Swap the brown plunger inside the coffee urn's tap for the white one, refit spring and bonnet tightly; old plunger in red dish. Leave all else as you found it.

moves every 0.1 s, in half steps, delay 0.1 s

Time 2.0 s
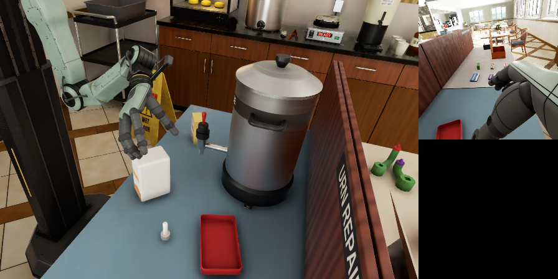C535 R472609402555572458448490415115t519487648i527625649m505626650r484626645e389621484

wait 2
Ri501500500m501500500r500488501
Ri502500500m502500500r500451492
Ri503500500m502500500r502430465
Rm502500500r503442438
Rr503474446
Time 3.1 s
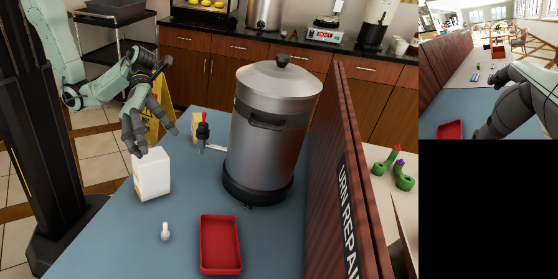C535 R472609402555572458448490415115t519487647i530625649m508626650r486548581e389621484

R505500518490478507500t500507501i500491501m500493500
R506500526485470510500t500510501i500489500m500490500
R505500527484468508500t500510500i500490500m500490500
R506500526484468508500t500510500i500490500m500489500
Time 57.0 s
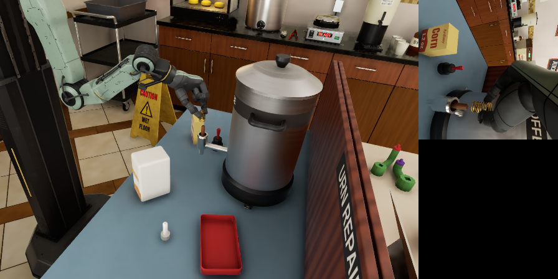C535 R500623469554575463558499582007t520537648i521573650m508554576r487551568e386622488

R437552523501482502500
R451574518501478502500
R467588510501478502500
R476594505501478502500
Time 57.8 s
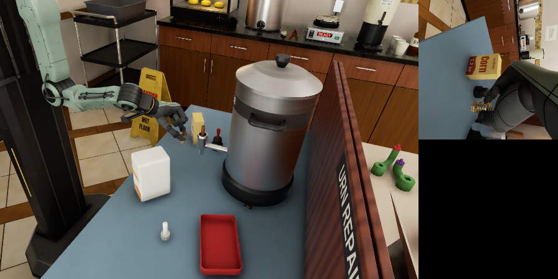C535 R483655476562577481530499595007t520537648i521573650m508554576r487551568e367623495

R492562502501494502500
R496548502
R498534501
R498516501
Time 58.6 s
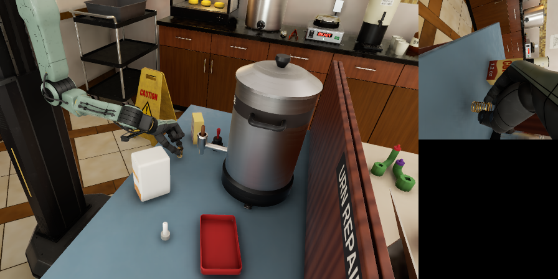C535 R481671477562577485525499597007t520537648i521573650m508554576r487551568e366623495

R500518500
R499516498
R499510498
Rt501510498i501490497r500501500
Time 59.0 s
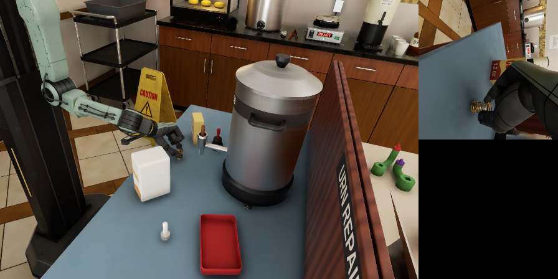C535 R481675477562577486525498597007t520537648i521573650m508554576r487551568e367623495

Rt500503499i500497499r500501500
Rt500499500i500501500r500499500
Rr500499500
Rt501499500i500501500
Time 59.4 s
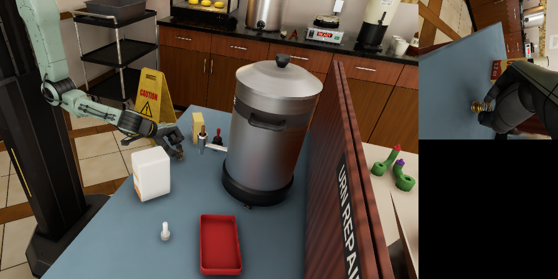C535 R481675477562577486525498597009t519536648i521574650m508554576r487551568e367623495

hold
Rt501497500i500503500
Rt500493500i499508500m500499503r500499503
Rt500491500i499510500m500500505r500499506
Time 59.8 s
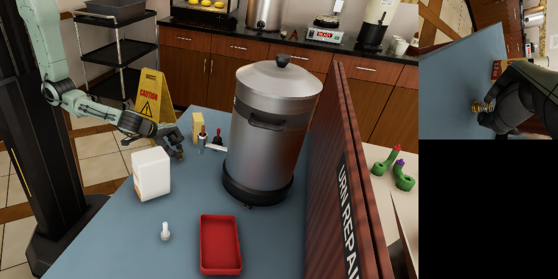C535 R481675477562577486525498597011t520534648i521576650m508554576r487551568e367623495

Ri499508500m500498509r500499506
Rm500499509r500499507
Rm500500507r500499506
Rm500500503
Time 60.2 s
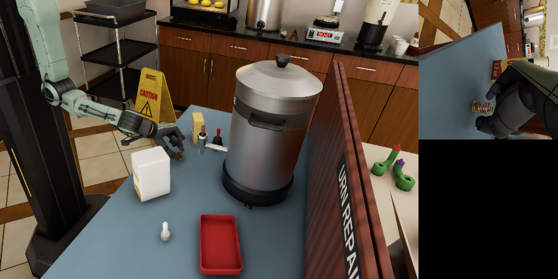C535 R481675477562577486525498597024t520526648i520586650m508552585r487549575e367623495

Rm500501502r500500502
hold
hold
R500476500500504500500t500503500i500496500m500500501
R501452502501508497500t500501500i500498499
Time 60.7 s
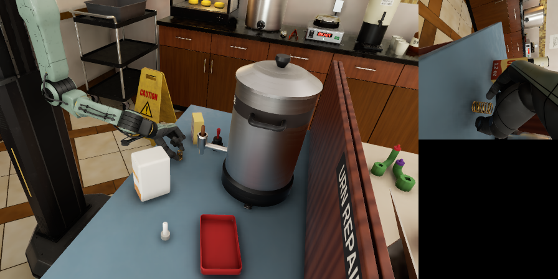C535 R481675477562577486525498597025t520525648i520587650m508553589r487549579e367623495

R501428502500510496500t500505500i500494499m500500499r500500499
R499408503498514496500t500501500i500498500m499500500r500500501
R499398503498516496500t500501500
R501398502500516496500t500506499i501494499m500500499r500500499
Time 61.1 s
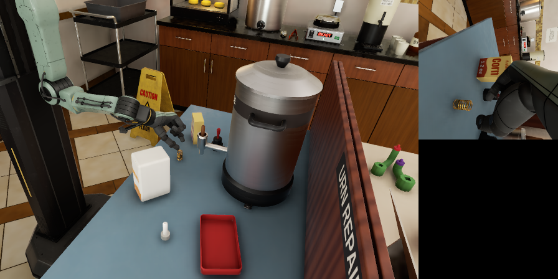C535 R481660477562576480533498595019t520529648i520582650m508552588r487549579e363623497

R503404501500514496500t500499500i499500500m500500501r499500500
R507414501500512496500t500504499i500496499m501500500r500500499
R525436492501512497500t499498501i499503501m500500501r500500501
R544456485501512497500
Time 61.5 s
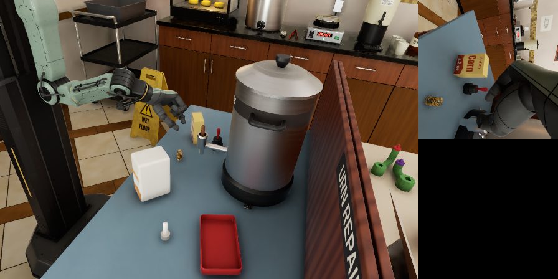C535 R481638477562574473543497590017t520531648i520581650m508552589r486549579e363623497

R557460480499518494500t500498501
R561460478499524494500
R555478481499520494500
R546502484498512496500
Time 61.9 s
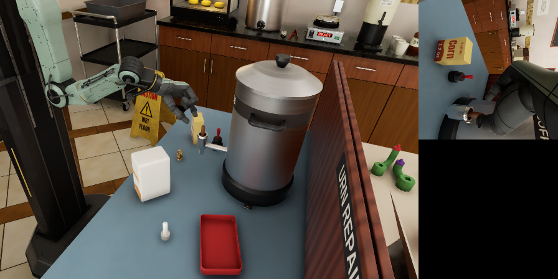C535 R493629472560572465555496584019t519530649i520583650m508552589r487549580e373623493

R537528484
R533544486499502498500
R521546489
R509538495
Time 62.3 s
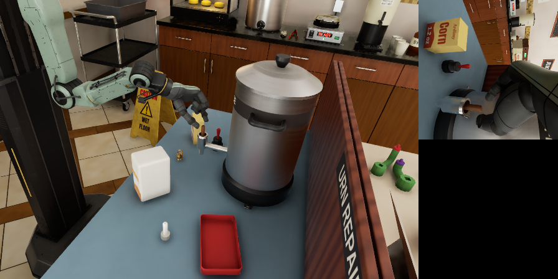C535 R502633468559571461560495580019t520530649i520583650m508552589r487549580e378623491

R502522499
hold
hold
Rt500503500i501497500
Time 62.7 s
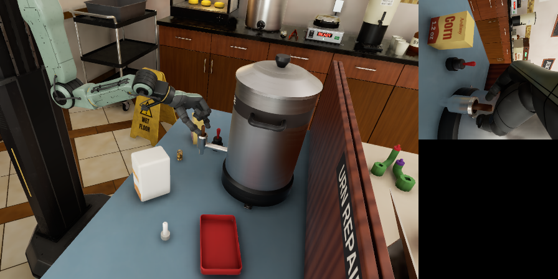C535 R503639468559570460560495580019t520530649i520583650m508552589r487549580e377623491

Rt500506500i501494500
Rt500506500i501494500
Rt500505500i501494500
Rt500504500i501494500
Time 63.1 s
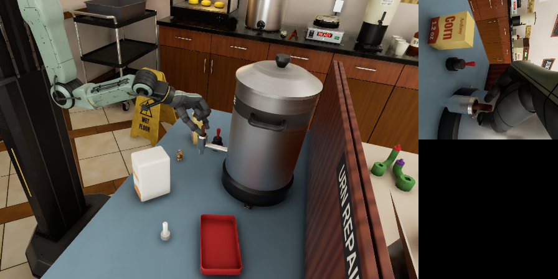C535 R503639468559570460560495580010t520535649i521577650m508552589r487549580e377623491

Rt499504500i500494500
Rt500505500i500494500
Rt500505500i500494500
Rt500502500i501494500
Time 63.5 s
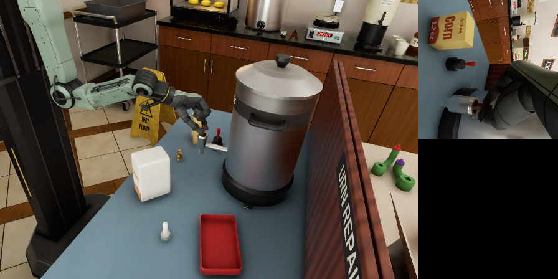C535 R503639467559570460560495580002t519540649i521570651m508552589r487549580e377623491

Rt500504498i501495498
Rt501509497i502491496m500500497r500500497
Rt501515495i502486494m500500496r500500496
hold
